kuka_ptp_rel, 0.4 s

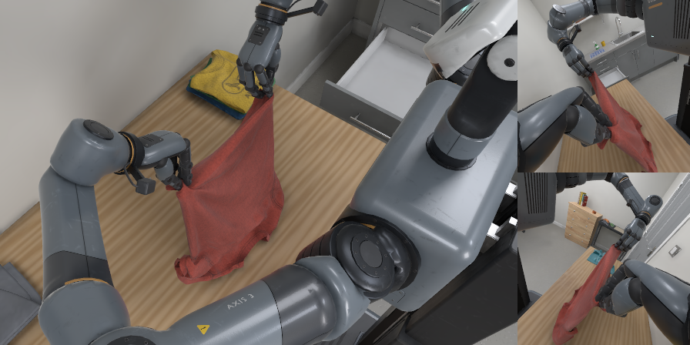R joints 92 87 -79 126 141 -59 -37, 413 -105 1180, -22 5 -97, 4 100 4, 0, tips 12 43 122, 23 46 123, 6 54 127, -13 48 121. L joints 110 93 -120 113 -29 61 109, 414 164 1177, -21 -7 -98, -6 100 -5, 0, tips 13 -37 124, 24 -49 124, 6 -52 126, -13 -48 121. Torso joints 762. Base. Camera 79 460 1864, 28 -47 -83, -82 -57 4

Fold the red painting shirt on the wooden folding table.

R: PTP_REL {A1 -0.51, A2 -0.08, A3 0.49, A4 -0.07, A5 -0.20, A6 -0.12, A7 0.10}
L: PTP_REL {A1 -1.11, A2 0.17, A3 1.13, A4 0.00, A5 -0.34, A6 0.11, A7 0.16}
SET_torso({t1 37.7})
